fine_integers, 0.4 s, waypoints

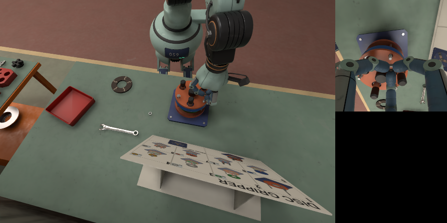R 492 80 145, 0 0 -100, 65 -76 0, 8, tips 0 -12 132, 10 6 131, -10 6 132. Base. Camera 806 -47 614, -48 -2 -88, 1 100 -2
49165,8029,14511,29424,10955,-88,783,0,-1188,13159,1042,566,13146,-1047,586,13150,0,0,0

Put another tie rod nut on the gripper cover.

49167,8229,13111,29473,10975,-33,0,0,-568,12732,124,66,12493,-143,77,12513,47,-34,0
